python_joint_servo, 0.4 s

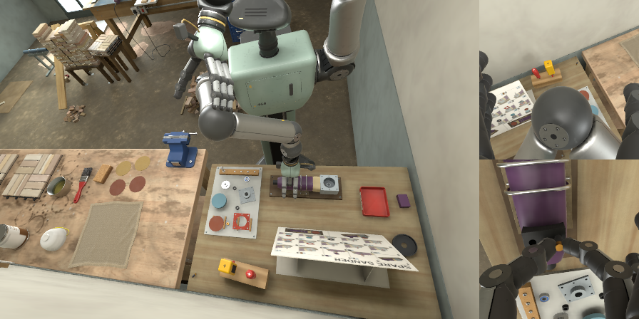R joints 119 -5 -122 122 -53 5 -138, 362 12 107, 10 -6 -99, 98 -18 11, 3, tips 0 -11 145, 23 77 145, 0 10 146, -23 77 145. L joints 163 -1 -82 80 -77 25 -120, 388 -187 707, 69 -39 -61, -58 -80 -15, 126, tips 0 76 145, 23 -74 147, 0 -74 147, -23 -74 147. Torso joints 793. Base. Camera 792 -35 1087, -50 -15 -85, 6 98 -21
right.servo_j([2.073, -0.094, -2.126, 2.123, -0.926, 0.089, -2.416])
right.gripper.move(0.003)
right.move_thumb(0.000, -0.011, 0.145)
right.move_index(0.023, 0.077, 0.145)
right.move_middle(0.000, 0.010, 0.146)
right.move_ring(-0.023, 0.077, 0.145)
left.servo_j([2.849, -0.014, -1.430, 1.393, -1.351, 0.431, -2.091])
left.gripper.move(0.126)
left.move_thumb(0.000, 0.076, 0.145)
left.move_index(0.023, -0.074, 0.147)
left.move_middle(0.000, -0.074, 0.147)
left.move_ring(-0.023, -0.074, 0.147)
torso.move(0.793)
base.move(0.000, 0.000, 0.000)

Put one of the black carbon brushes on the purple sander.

right.servo_j([2.069, -0.096, -2.129, 2.124, -0.925, 0.083, -2.415])
right.gripper.move(0.000)
right.move_thumb(0.000, -0.004, 0.143)
right.move_middle(0.000, -0.001, 0.141)
